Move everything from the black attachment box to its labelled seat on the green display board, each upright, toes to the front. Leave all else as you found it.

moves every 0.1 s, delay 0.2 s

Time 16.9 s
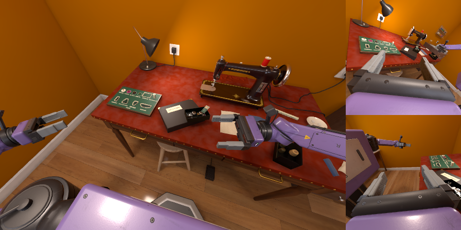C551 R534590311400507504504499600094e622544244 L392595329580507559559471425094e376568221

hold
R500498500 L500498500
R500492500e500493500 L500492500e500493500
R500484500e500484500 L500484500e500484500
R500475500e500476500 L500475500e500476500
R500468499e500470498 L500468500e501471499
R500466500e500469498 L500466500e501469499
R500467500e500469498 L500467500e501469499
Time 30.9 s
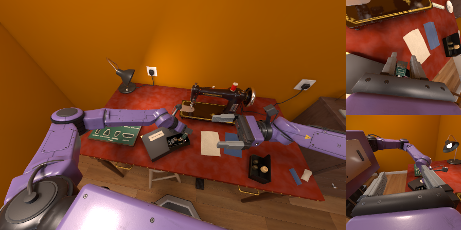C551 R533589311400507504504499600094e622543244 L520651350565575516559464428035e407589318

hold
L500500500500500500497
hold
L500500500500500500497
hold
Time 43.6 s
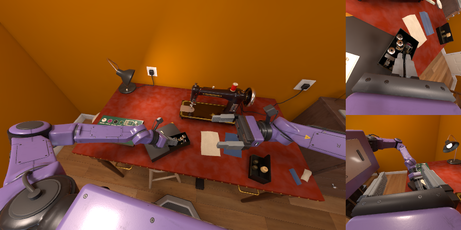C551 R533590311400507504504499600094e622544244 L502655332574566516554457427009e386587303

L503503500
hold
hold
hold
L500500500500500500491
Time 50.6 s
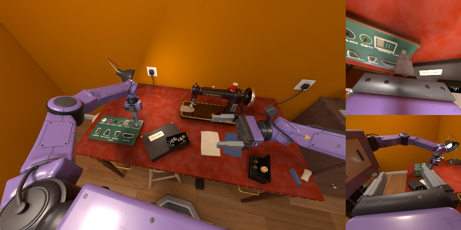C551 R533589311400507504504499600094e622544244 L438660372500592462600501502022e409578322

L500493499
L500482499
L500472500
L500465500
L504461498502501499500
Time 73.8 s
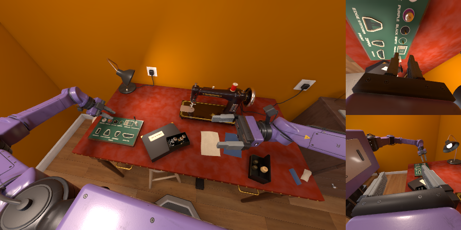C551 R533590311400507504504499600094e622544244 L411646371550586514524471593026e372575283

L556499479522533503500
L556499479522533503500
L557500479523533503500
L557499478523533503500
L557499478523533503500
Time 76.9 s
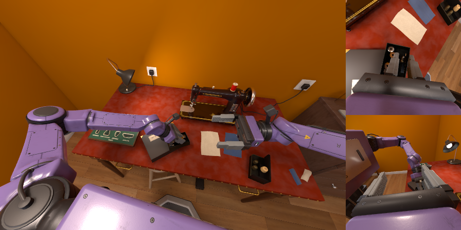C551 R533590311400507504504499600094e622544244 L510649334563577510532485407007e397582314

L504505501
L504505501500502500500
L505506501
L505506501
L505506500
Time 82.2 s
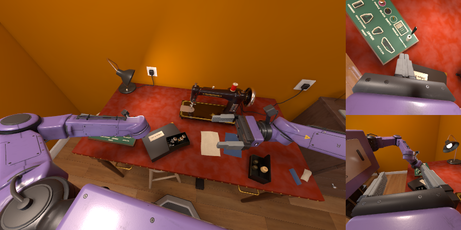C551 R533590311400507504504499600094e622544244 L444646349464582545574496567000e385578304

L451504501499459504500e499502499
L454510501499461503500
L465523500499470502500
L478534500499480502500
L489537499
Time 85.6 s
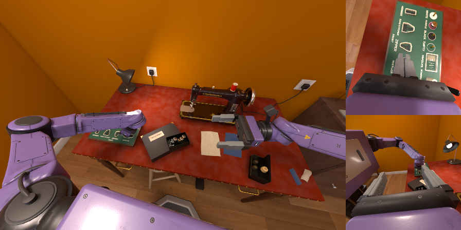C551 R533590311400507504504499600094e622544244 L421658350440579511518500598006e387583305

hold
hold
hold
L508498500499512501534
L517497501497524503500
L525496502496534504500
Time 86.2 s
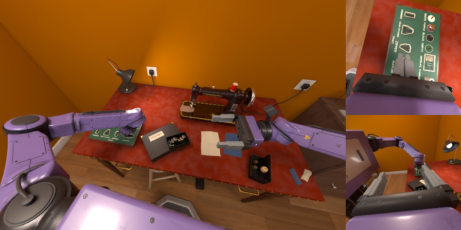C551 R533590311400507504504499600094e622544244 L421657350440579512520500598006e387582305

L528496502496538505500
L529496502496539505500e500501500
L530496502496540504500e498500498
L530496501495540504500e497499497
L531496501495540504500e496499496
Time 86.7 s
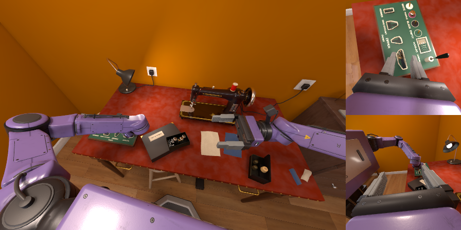C551 R533590311400507504504499600094e622544244 L432655351447577535563508578040e387582306

L531496500496540505500e496498496
L532496500496540505500
L532496500496541505500
L533496499496541504500
L533496499495540504500
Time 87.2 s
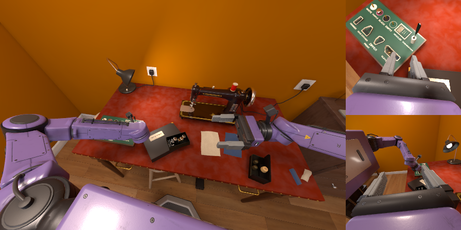C551 R533589311400507504504499600094e622543244 L445654351469577555594517529040e386581304

L533496498495540504500
L533496498495540504500
L533496497496540504500
L532497496496540504500
L532497495496540504500
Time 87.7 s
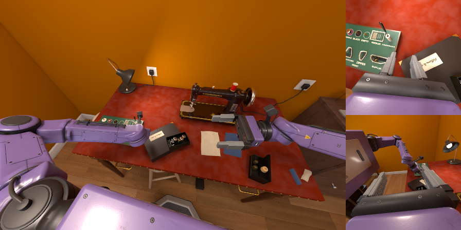C551 R533589311400507504504499600094e622543244 L456652350493580560595523481040e383579301

L532497495495540504500
L532497494495541504500
L532496494495541504500
L532496494496541504500e503496503
L532496494496540504500e505498506
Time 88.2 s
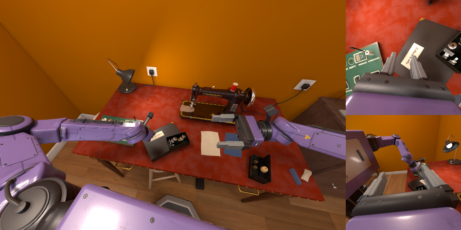C551 R533589311400507504504499600094e622543244 L469651348518584551570526433040e382577300

L531496494495540504500
L530497493495540504500
L530496493495540504500
L530497492495540504500
L529496492496540504500
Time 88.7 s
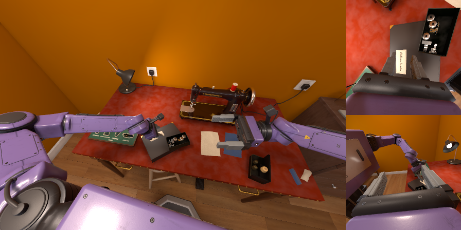C551 R533590311400507504504499600094e622544244 L482651346537589529519523405040e385575304

L528496492495540504500
L528496492496541504500
L527496492495541505500
L527496492495541505500
L526496492495541504500e538499525
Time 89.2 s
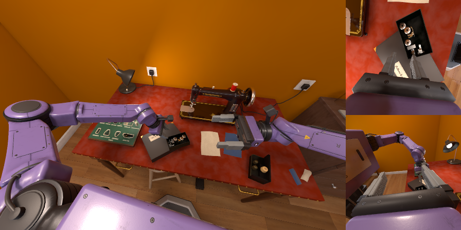C551 R533590311400507504504499600094e622544244 L492649343540592505471517406040e395572313

L526495492495541504500
L525496492495540504500
L525496492495540504500
L525497492496540504500
L524498492496539504500
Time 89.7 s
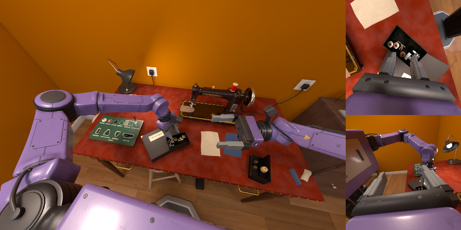C551 R533590311400507504504499600094e622544244 L501648340529593479426508433040e411571322

L519504492497531503500
L514509492498521502500
L507511494
L503509495
hold
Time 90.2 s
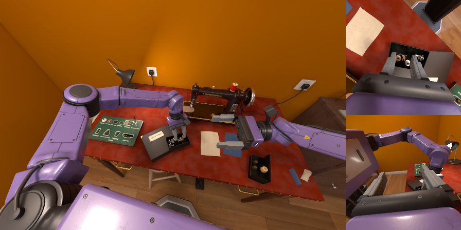C551 R533590311400507504504499600094e622544244 L508650337515593466406503467040e426571327

hold
hold
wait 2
L500501500
L501503499
L502505499
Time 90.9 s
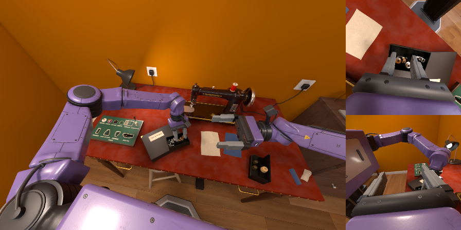C551 R533590311400507504504499600094e622544244 L509651336515593466406503467040e426571327

L502507498500499501500
L502507498
L501507498
L501507498
L501507497
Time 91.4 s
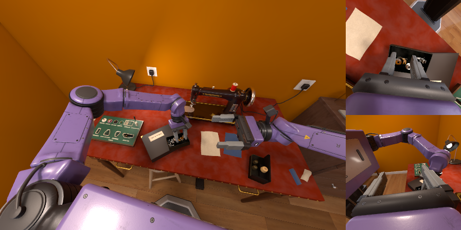C551 R533590311400507504504499600094e622544244 L509653336514593466406502466040e428573327

L501508497
L501508497
L501507497
L501507497
L502507497
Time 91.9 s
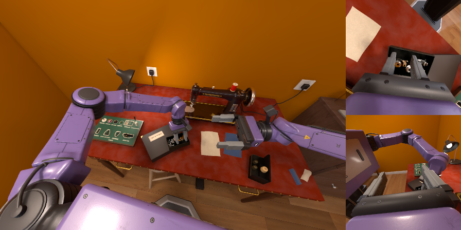C551 R533590311400507504504499600094e622544244 L510656335514593466406502466040e428574327

L502507497
L501507499
L500506501
L499504502
hold
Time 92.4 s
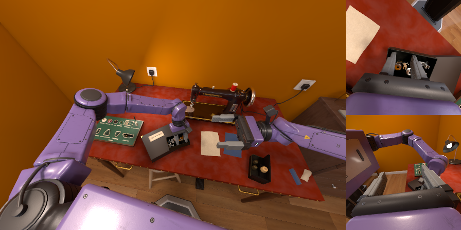C551 R533590311400507504504499600094e622544244 L510659334514593467406502466040e429575328

hold
hold
L500500500500500500484
hold
hold
hold
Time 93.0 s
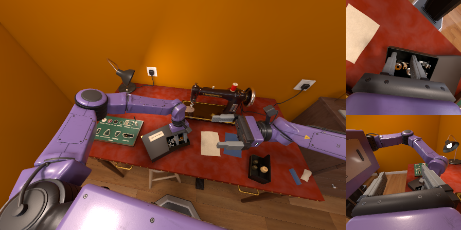C551 R533590311400507504504499600094e622544244 L510659334514593467406502466032e429576328

L500499500
L499496501500500500492
L499491501
L499483502
L499476503
L499476503
L498481503
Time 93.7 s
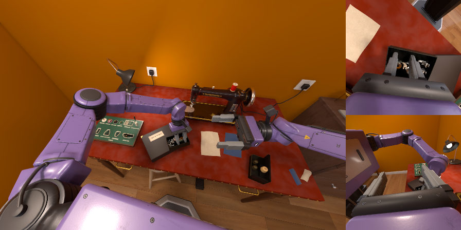C551 R533590311400507504504499600094e622544244 L510655335514593467406502466032e428574327

L499488501
L499493501
hold
hold
hold
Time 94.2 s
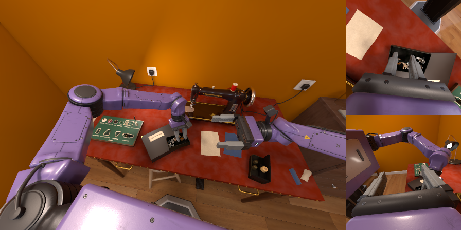C551 R533590311400507504504499600094e622544244 L509650336514593467406502466032e427571327

hold
L486500504499488500500
L472500509499476501500
L458500513498466501500
L453499514498462502500
L451500515498461502500
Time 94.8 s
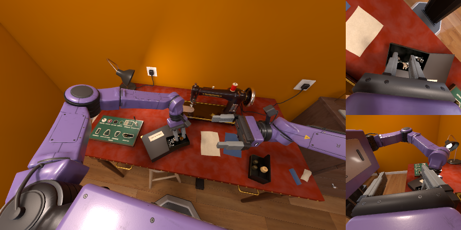C551 R533590311400507504504499600094e622544244 L505650337518593468411501454032e418571325

L452500515498461502500
L452500515498461502500
L452499515498461502500
L451499516499461503500
L450500516499461503500
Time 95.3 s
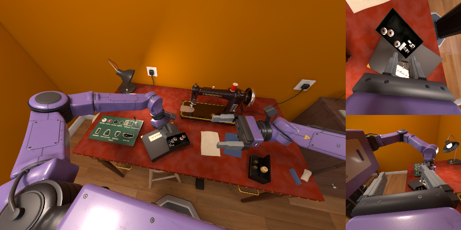C551 R533590311400507504504499600094e622544244 L486650343530593479446498416032e398571316

L450501516498461503500
L450500516498461502500
L450500516498461502500
L449500516499461502500
L449500516499461502500
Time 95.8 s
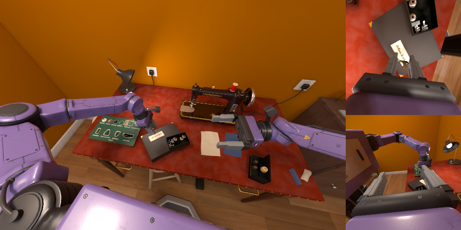C551 R533590311400507504504499600094e622544244 L467650349534594494496495400032e384572303

L449500516499461502500
L449500516498461503500
L448500516498461503500
L448500515498461503500
L447500515499460502500
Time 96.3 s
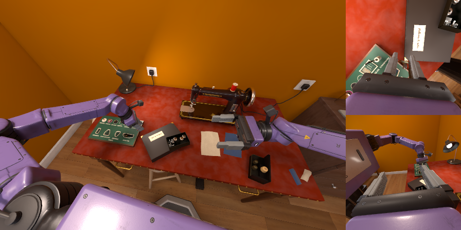C551 R533590311400507504504499600094e622544244 L448650356531595509546494412032e376573291

L447500515499460502500
L447500515499460502500
L447500515498461503500
L447500515498461503500
L447500514498461503500
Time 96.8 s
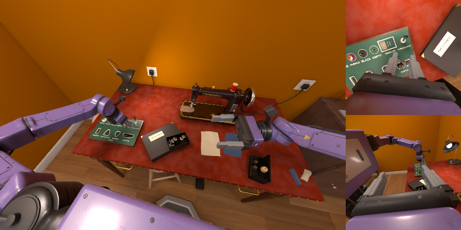C551 R533590311400507504504499600094e622544244 L425650362519596522588494452032e372575282

L447500514499461503500
L446500513499461503500
L446500513499461502500
L446500513498461502500
L447501512498461502500
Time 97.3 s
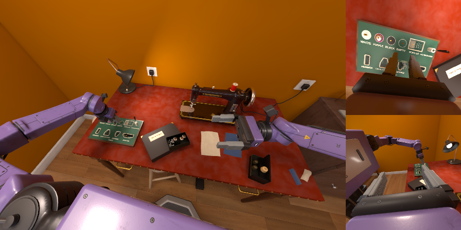C551 R533590311400507504504499600094e622544244 L407650367504597525600496497032e371575279

L448506512498461503500
L452514510499464503500
L464526508499473502500
L477535505500483502500
L489536502
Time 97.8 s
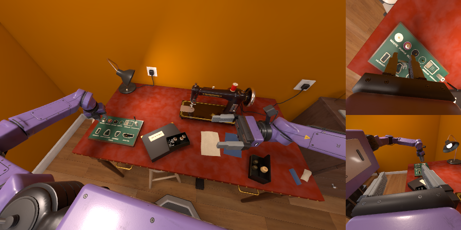C551 R533590311400507504504499600094e622544244 L387652371490597521589499546032e372574283

L496530501
L499520500
L501511500
hold
hold
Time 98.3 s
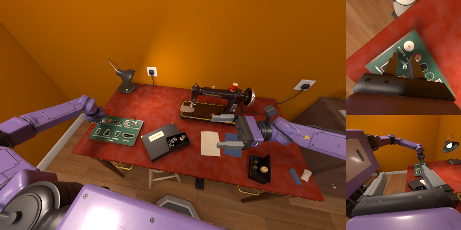C551 R533590311400507504504499600094e622544244 L383664372486597520583500556032e374575287

hold
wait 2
L500501499
L500502499
L499504499500500501500
L500505500
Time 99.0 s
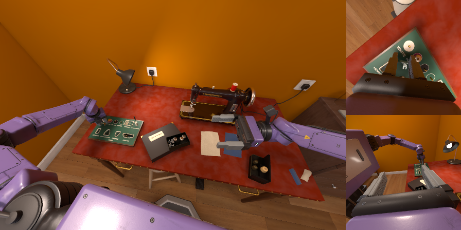C551 R533590311400507504504499600094e622544244 L383665372486597520583500555032e374575288

L500505500
L500504500
hold
hold
hold
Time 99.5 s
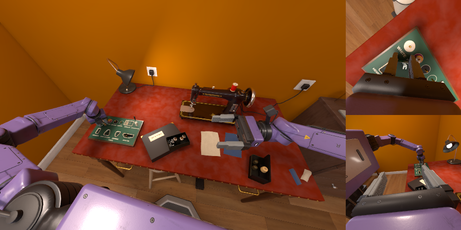C551 R533590311400507504504499600094e622544244 L383667372485597520583501556032e375575288

L500500500500500500510
L500500500500500500506
hold
hold
L501499500
L501491499504500502500
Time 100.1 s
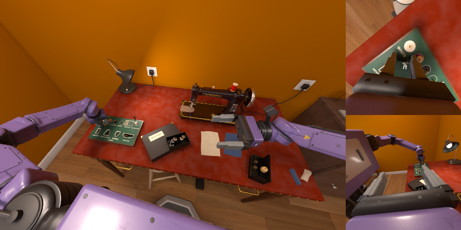C551 R533590311400507504504499600094e622544244 L383667372485597520583501556038e375575288

L502483498508500505500
L503482496515500510500
L506486494522500515500
L508491493527500518500
L510492493530500519500
L511492493531500520500
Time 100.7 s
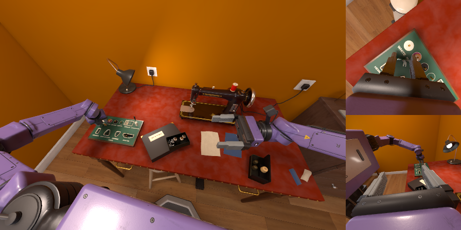C551 R533590311400507504504499600094e622544244 L383662371475590535583502556038e371576280

L511491492531500520500
L511492492531501520500
L511492493530501518500
L508498496524501514500
L504503500516501509500
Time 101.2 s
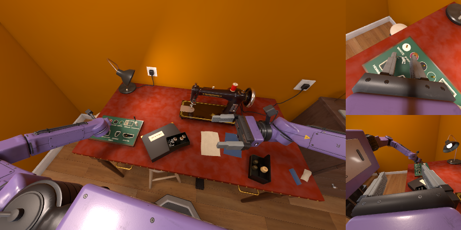C551 R533590311400507504504499600094e622544244 L387659368454561565582502557038e371577279

L501506502
L499505502
hold
hold
hold
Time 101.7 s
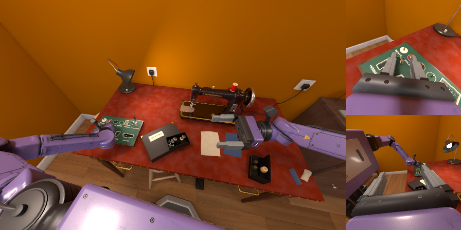C551 R533590311400507504504499600094e622544244 L388660368450543575583500556038e373578284

hold
hold
L500501501500500500480
L499503501e501502501
L499504502e502504501
L498505503
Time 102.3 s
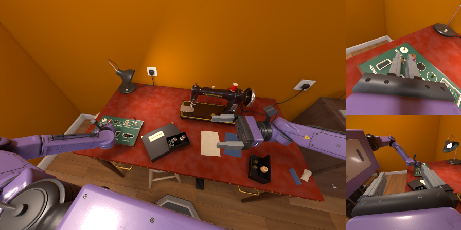C551 R533590311400507504504499600094e622544244 L388660368450543575583500556018e373578285

L498506503
L498506503
L498506503
L498505503
L498505503
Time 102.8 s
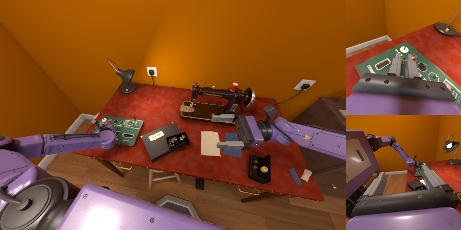C551 R533590311400507504504499600094e622544244 L387662369450543575583500556018e374579286

L498505503
L498505502
hold
hold
hold
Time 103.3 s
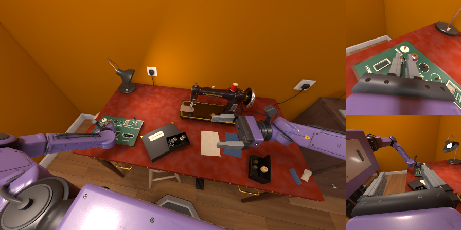C551 R533590311400507504504499600094e622544244 L386664370449543575583500556018e374579287

hold
L500500500501500500482
hold
hold
L500500500500500500500
L500498500
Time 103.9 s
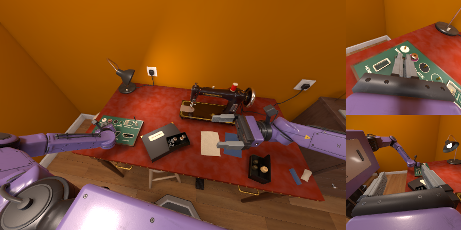C551 R533590311400507504504499600094e622544244 L386664370450542575583500556009e375580288

L501494500
L501491500
L500490500
L500491500
L500493500
hold
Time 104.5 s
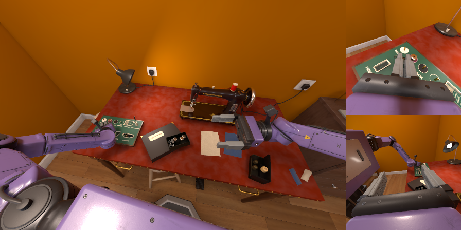C551 R533590311400507504504499600094e622544244 L386662370450543575583500556009e374579286

hold
hold
hold
L497491498496497494500
L494485497491493488500
L491486495486489480500
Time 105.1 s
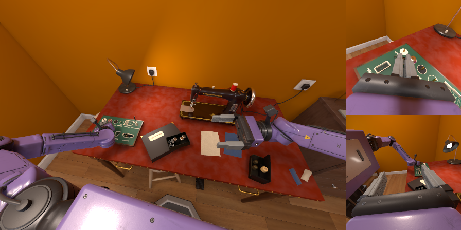C551 R533590311400507504504499600094e622544244 L387661370450543575583500556009e373579285

L491494493483486474500
L491502492481485471500
L492505492480484469500
L492505492480484468500
L493505492480484468500
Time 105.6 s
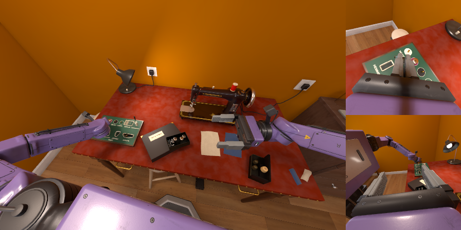C551 R533590311400507504504499600094e622544244 L383658368455569557572490569009e370577276

L494504491480484468500
L495503492480484468500
L495502492479484468500
L496501492479484468500
L496500492479484469500
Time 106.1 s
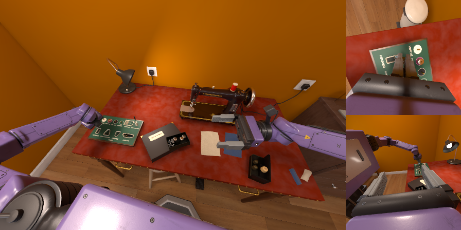C551 R533590311400507504504499600094e622544244 L380660365480594527549486586009e370576276

L496499492480484469500
L496499493480483469500
L496500494481484470500
L498504497485487476500
L499509499491492484500
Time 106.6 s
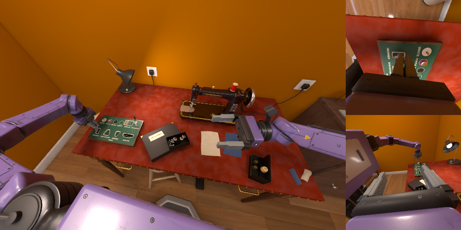C551 R533590311400507504504499600094e622544244 L378660361518598499525497597009e373575286

L500510500
L500508499498498496500
hold
L500502499
hold
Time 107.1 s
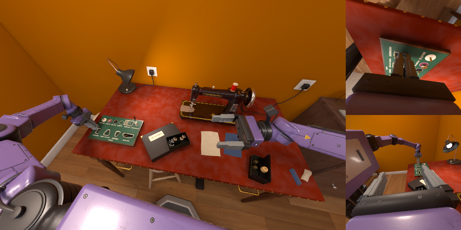C551 R533590311400507504504499600094e622544244 L377663361536593491516503599009e377576293

hold
hold
L500501500501500500500
L500503500503502500500
L500505500
L500506500
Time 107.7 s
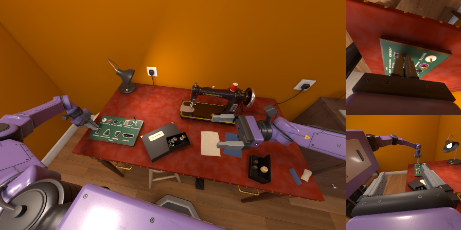C551 R533590311400507504504499600094e622544244 L377664361537593491516503599009e377576293

L500506501
L500505500
hold
L500502500
hold
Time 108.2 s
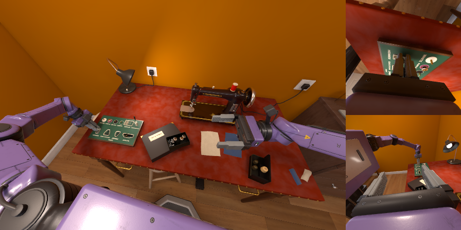C551 R533590311400507504504499600094e622544244 L377666361537593492517501598009e377577293

hold
hold
L500501500500500500527
hold
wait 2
L500498500
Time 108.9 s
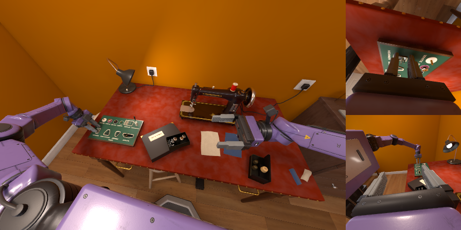C551 R533590311400507504504499600094e622544244 L377666361537593492517501599036e377577293

L502488499501501500500
L508477498501503500500
L530475495502510500500
L553479491503518501500
L573486488505525501500
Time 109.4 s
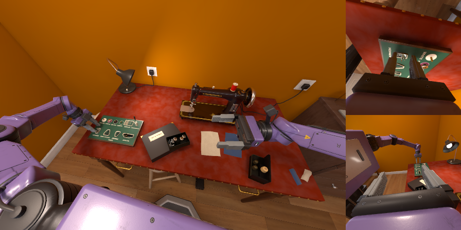C551 R533590311400507504504499600094e622544244 L380661360537593492520500598036e376575290

L582489487506528502500
L585491486506529501500
L586491486506529501500
L586491485505529501500
L586491485505530501500
